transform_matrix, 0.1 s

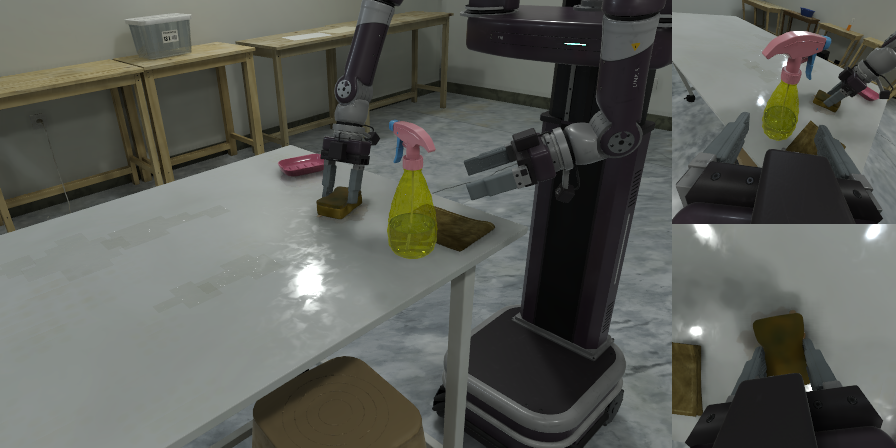R 494 -241 30, 33 11 -94, 30 -95 0, 53. L 467 82 150, 58 -73 -36, -78 -63 1, 94. Camera 1193 586 506, -57 -69 -45, -75 66 -5
right matrix: 0.892 0.304 0.334 0.494 0.284 -0.953 0.109 -0.241 0.352 -0.002 -0.936 0.030; gripper: 0.053
left matrix: 0.234 -0.777 0.585 0.467 -0.270 -0.630 -0.728 0.082 0.934 0.013 -0.357 0.150; gripper: 0.094

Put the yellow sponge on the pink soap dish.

right matrix: 0.893 0.303 0.333 0.515 0.285 -0.953 0.103 -0.251 0.349 0.002 -0.937 0.029; gripper: 0.052
left matrix: 0.235 -0.777 0.585 0.467 -0.270 -0.630 -0.728 0.082 0.934 0.013 -0.358 0.150
